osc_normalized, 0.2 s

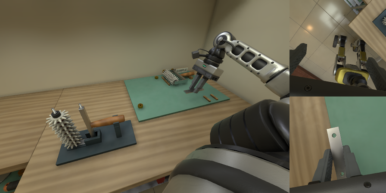R 250 -544 981, 18 32 -93, 88 -47 1, 21. L 365 233 1301, 0 0 -100, 0 -100 0, 110. Base. Head -46 37. Camera 101 -62 1271, 56 -57 -60, -72 -70 0

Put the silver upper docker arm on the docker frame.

[0.109, 0.305, 0.113, 0.002, 0.003, 0.002, 0.76, 0.000, 0.000, 0.000, 0.000, 0.000, 0.000, -1.00, 0.000, 0.000, 0.000, 0.000, 0.000]
